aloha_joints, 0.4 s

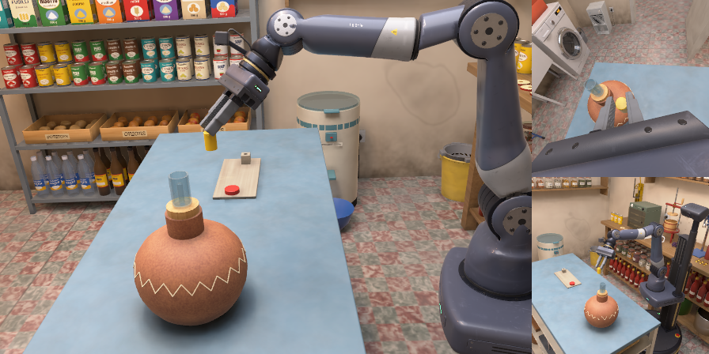R joints -7 21 64 -151 -56 -41, 626 159 1126, 57 47 -68, 64 -77 0, 22. Torso joints 376. Base. Camera 266 938 1426, 28 -86 -44, -96 -29 -5
[-0.122, 0.374, 1.115, -2.640, -0.974, -0.715, 0.20, 0.376, 0.000, 0.000, 0.000]

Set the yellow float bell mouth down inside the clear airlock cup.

[-0.227, 0.403, 1.040, -2.646, -1.023, -0.695, 0.09, 0.376, 0.000, 0.000, 0.000]
